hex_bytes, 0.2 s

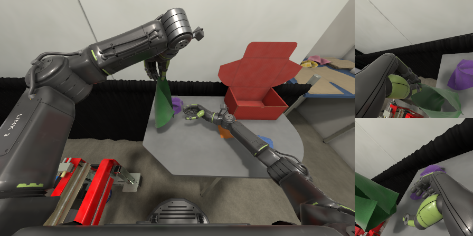R 51 485 469, -97 19 -14, -14 -3 99, 49, tips 15 15 124, 21 79 125, 4 79 125, -13 79 122, -27 81 109. L -69 250 457, -8 99 11, 60 13 -79, 0, tips 16 -38 126, 21 -52 126, 4 -51 126, -12 -47 121, -28 -49 109. Base. Head 0 48. Camera 1360, 0 74 67, 100 0 0

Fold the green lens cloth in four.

81E8127E97C881481A8198008008008008008008007F28008008008008008008007F980A8038017D36C0FFF800800800800800800800800800800800800800800800800800800800800
